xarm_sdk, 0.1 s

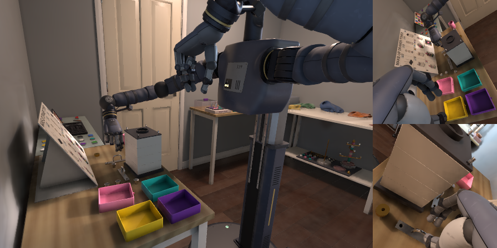R 552 -261 71, 0 0 -100, -10 99 0, 18, tips 15 30 124, 24 63 125, 7 63 125, -10 41 66, -21 40 59. L 420 249 397, 0 0 -100, -34 94 0, 26, tips 15 -26 124, 24 -67 125, 6 -67 125, -10 -40 66, -21 -39 60. Base. Camera 649 680 437, -41 -87 -26, -91 42 3
right.set_servo_cartesian([551.9, -260.9, 71.5, 179.9, 0.2, -174.1])
right.set_gripper_position(160)
right.move_thumb(15.1, 30.0, 124.0)
right.move_index(23.7, 63.1, 125.2)
right.move_middle(6.6, 63.1, 125.1)
right.move_ring(-9.8, 40.6, 65.8)
right.move_little(-21.1, 39.5, 59.1)
left.set_servo_cartesian([419.6, 248.9, 397.4, 179.8, 0.0, -160.0])
left.set_gripper_position(231)
left.move_thumb(14.7, -26.0, 124.3)
left.move_index(23.9, -67.0, 125.4)
left.move_middle(6.4, -67.3, 125.0)
left.move_ring(-9.7, -40.3, 66.2)
left.move_little(-21.1, -38.8, 59.8)
base.move(0.0, 0.0, 0.0)

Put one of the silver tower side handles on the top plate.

right.set_servo_cartesian([554.2, -261.4, 49.3, 180.0, 0.1, -174.1])
right.set_gripper_position(167)
right.move_thumb(15.2, 29.4, 124.0)
right.move_middle(6.6, 63.2, 125.2)
right.move_ring(-9.8, 40.6, 65.2)
right.move_little(-20.8, 39.6, 59.1)
left.set_servo_cartesian([419.7, 249.0, 397.4, 179.8, 0.0, -160.0])
left.move_thumb(14.9, -25.9, 124.3)
left.move_index(23.8, -67.0, 125.4)
left.move_middle(6.2, -68.2, 125.0)
left.move_ring(-9.8, -40.6, 66.1)
left.move_little(-20.8, -38.7, 59.8)
base.move(0.1, 0.0, 0.0)
